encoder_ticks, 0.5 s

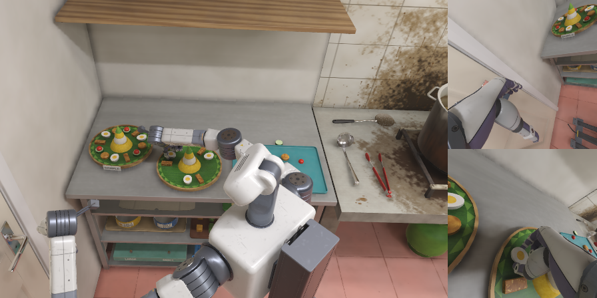R joints 83 10 -97 40 57 -91 109, 729 -226 38, 0 0 -100, 23 -97 0, 18, tips 15 23 124, 15 67 125, 7 44 66, -10 41 59, -21 41 54. L joints 42 68 -10 117 68 -96 29, 492 386 245, 0 0 -100, -100 0 0, 96, tips 15 12 123, 21 -106 124, 4 -106 125, -13 -107 122, -28 -104 102. Torso joints 631. Base. Camera -299 550 1268, 49 -54 -68, -72 -70 4
2997,2166,942,2499,2698,1012,3290,18,15,23,124,15,67,125,7,44,66,-10,41,59,-21,41,54,2523,2820,1935,3381,2824,957,2377,96,15,12,123,21,-106,124,4,-106,125,-13,-107,122,-28,-104,102,631,0,0,2048

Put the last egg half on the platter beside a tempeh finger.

2997,2165,942,2498,2698,1013,3290,21,15,19,125,15,71,126,7,44,66,-10,41,60,-21,41,54,2523,2820,1935,3381,2824,957,2377,96,15,12,123,21,-106,124,4,-106,125,-13,-107,122,-28,-104,102,631,0,0,2048
